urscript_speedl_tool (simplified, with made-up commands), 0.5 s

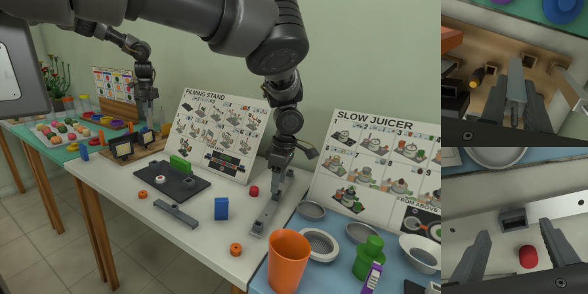R 187 384 594, 0 100 0, -50 0 -86, 58. L -347 314 1091, 0 100 0, 54 0 84, 19. Base. Camera 448, 1 41 91, 100 -2 0

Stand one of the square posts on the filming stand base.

right: speedl(in_tool([0.000, 0.000, 0.000, 0.00, 0.00, 0.00]), a=5)
right: rq_move(120)
left: speedl(in_tool([-0.154, -0.088, -0.108, 0.00, -0.01, 0.03]), a=5)
left: rq_move(223)
set_base([0.000, 0.000, 0.000])
